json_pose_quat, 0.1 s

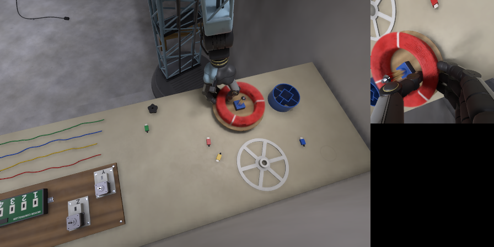R 534 -164 66, 27 9 -96, -77 -57 -27, 31, tips 0 -30 176, 30 19 178, 0 25 178, -30 21 177. Base. Camera 774 -499 726, -29 20 -94, 51 86 2
{"arm": {"position": [0.534, -0.164, 0.066], "rotation": [0.104, -0.881, 0.450, -0.101], "gripper": 0.031, "thumb": [0.000, -0.030, 0.176], "index": [0.030, 0.019, 0.178], "middle": [0.000, 0.025, 0.178], "ring": [-0.030, 0.021, 0.177]}, "base": [0.000, 0.000, 0.000]}

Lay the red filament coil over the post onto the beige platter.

{"arm": {"position": [0.534, -0.164, 0.067], "rotation": [0.105, -0.881, 0.450, -0.102], "gripper": 0.017, "thumb": [0.000, -0.027, 0.175], "index": [0.030, 0.018, 0.177], "middle": [0.000, 0.024, 0.177], "ring": [-0.030, 0.020, 0.177]}}
